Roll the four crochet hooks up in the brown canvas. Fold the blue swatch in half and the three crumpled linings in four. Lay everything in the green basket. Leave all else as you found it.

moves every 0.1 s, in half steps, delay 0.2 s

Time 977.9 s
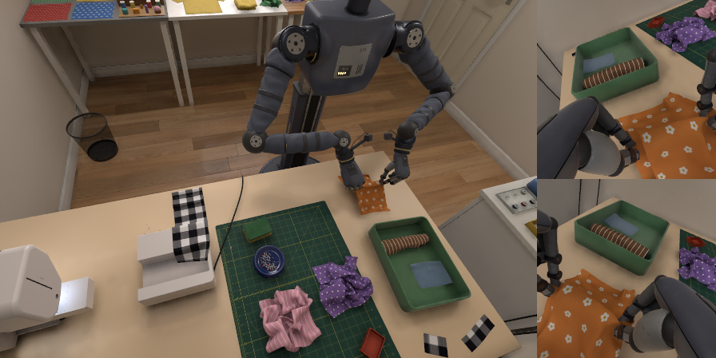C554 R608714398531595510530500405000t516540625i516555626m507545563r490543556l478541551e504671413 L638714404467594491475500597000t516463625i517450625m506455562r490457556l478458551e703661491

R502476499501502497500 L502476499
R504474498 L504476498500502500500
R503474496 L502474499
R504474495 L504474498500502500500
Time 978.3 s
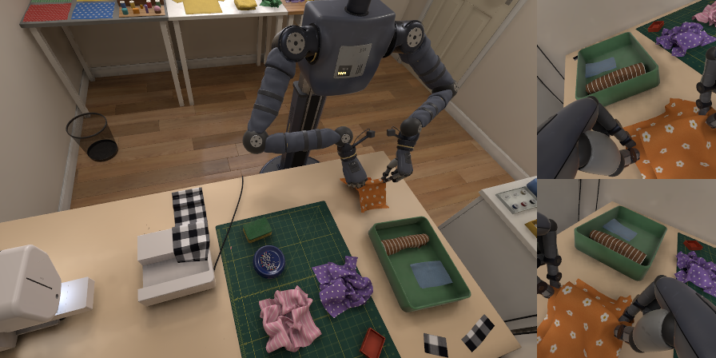C554 R608709398532594510529500404000t516540625i516555626m507545563r490543556l478541551e504670412 L638709404467594492476500597000t516463625i517450625m506455562r490457556l478458551e705659491

R504474498 L503474496
R504472498e508490485 L503472496500502500500
R504472495e508488485 L503472496e511482490
R506470495e509490486 L504472495500502500500
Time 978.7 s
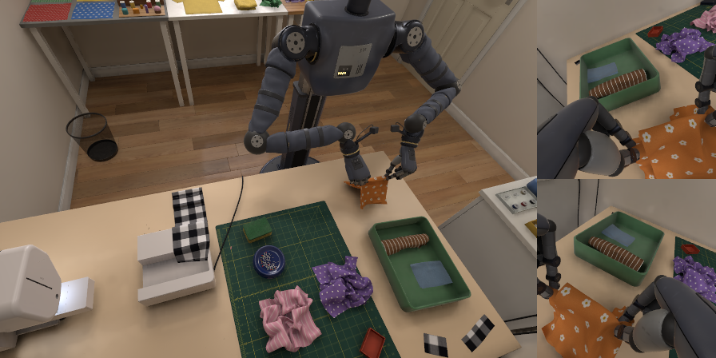C554 R609703397532594510529500404000t516540625i516555626m507545563r490543556l478541551e506669409 L639703404467594492477501597000t516463625i517450625m506455562r490457556l478458551e706657490

R506468495e510492488 L506470495
R507468492499500498500e509490486 L506468495499502498500
R509468491497500499500 L507466492497502499500
R510466488497498499500 L509466491
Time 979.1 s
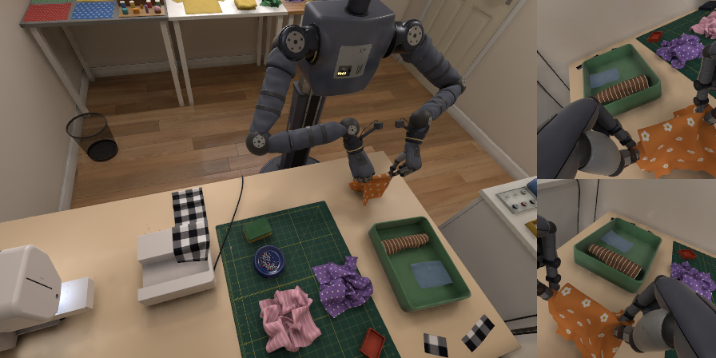C554 R610697396533594510529500404000t516540625i516555626m507545563r490543556l478541551e507666406 L640697403467594492479501598000t516463625i517450625m506455562r490457556l478458551e708653488

R510464486497498499500 L511466487497502499500
R512464485497498499500 L512464485
R511464483497498499500 L513464482497502499500
R512466480 L512466480
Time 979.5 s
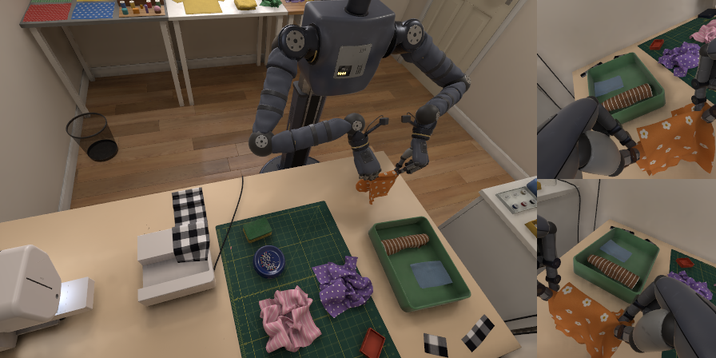C554 R613689393533594508530497405000t516540625i516555626m507545563r490543556l478541551e510664403 L642689400468594491480503598000t516463625i517450625m506455562r490457556l478458551e710650486

R513468477497498499500 L513468477497502499500
R514472475 L512472476497502499500
R513474473495498498500 L512474476496502500500
R515478472493498499500e510482486 L513476473495502498500
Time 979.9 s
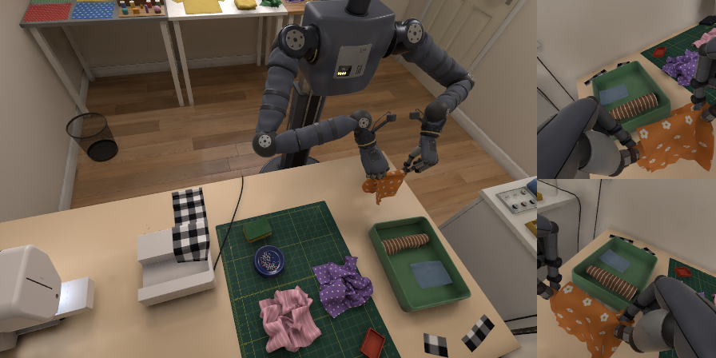C554 R615682388533594507531496405000t516540625i516555626m507545563r490543556l478541551e513661400 L645682395468594489481505598000t516463625i517450625m506455562r490457556l478458551e711647484

R515480468493500499500e510482486 L515478468492500497500
R516480462492500497500e511484487 L516480462492500497500
R517482455492500497500 L519482459491500496500
R518482452490500498500 L519482454491500496500
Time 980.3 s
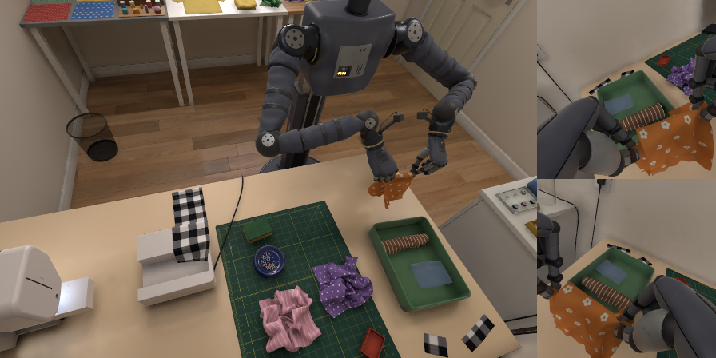C554 R619678381534594502532490406000t516540625i516555626m507545563r490543556l478541551e516657397 L648677388469594485482510598000t516463625i517450625m506455562r490457556l478458551e711646481

R519482450490500498500 L517484451492500497500
R520484447490500498500 L518484448492502497500
R521486444490500498500 L520484447489502497500
R519486445490498498500 L521486446489500497500
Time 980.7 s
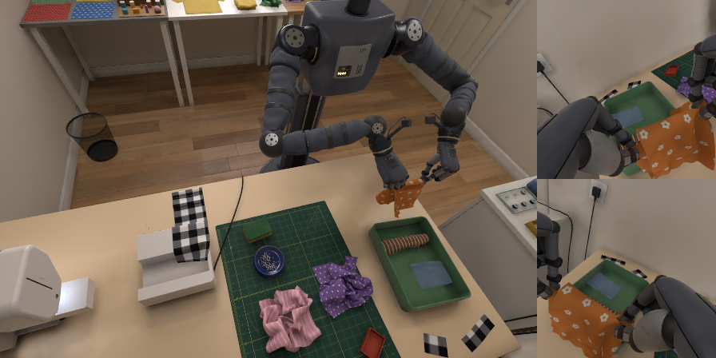C554 R623674370535594496532484407000t516540625i516555626m507545563r490543556l478541551e519654395 L652674377471594479483516597000t516463625i517450625m506455562r490457556l478458551e709647476

R519488445491498496500e512482489 L519488445491500496500e491496471
R517488446491500496500 L517490446491500496500
R514492450490500498500t500515495i502488495 L514492450491500496500
R514492452490500498500t500514495i502489496 L514492452490500498500t500486495i502514494
